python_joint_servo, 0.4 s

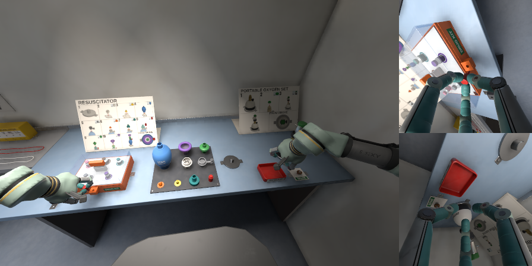R joints 77 75 -84 125 -155 95 -156, 476 -417 146, 46 -21 -86, 89 8 45, 31, tips 0 -24 147, 20 12 146, -20 12 147. L joints 98 78 -119 122 -143 62 -138, 463 408 93, 48 1 -88, -88 -2 -48, 10, tips 0 12 145, 12 -6 146, -12 -6 145. Torso joints 379. Base. Camera 110 -10 619, 77 -10 -63, -12 -99 0
right.servo_j([1.349, 1.301, -1.475, 2.175, -2.703, 1.655, -2.725])
right.gripper.move(0.031)
right.move_thumb(0.000, -0.024, 0.147)
right.move_index(0.020, 0.012, 0.146)
right.move_middle(-0.020, 0.012, 0.147)
left.servo_j([1.707, 1.369, -2.079, 2.133, -2.501, 1.084, -2.409])
left.gripper.move(0.010)
left.move_thumb(0.000, 0.012, 0.145)
left.move_index(0.012, -0.006, 0.146)
left.move_middle(-0.012, -0.006, 0.145)
torso.move(0.379)
base.move(0.000, 0.000, 0.000)

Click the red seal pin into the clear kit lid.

right.servo_j([1.350, 1.302, -1.476, 2.177, -2.703, 1.656, -2.725])
right.move_index(0.021, 0.012, 0.146)
right.move_middle(-0.020, 0.011, 0.147)
left.servo_j([1.686, 1.343, -2.087, 2.104, -2.499, 1.032, -2.401])
left.gripper.move(0.022)
left.move_thumb(0.000, -0.012, 0.129)
left.move_index(-0.020, 0.012, 0.120)
left.move_middle(0.019, 0.012, 0.119)
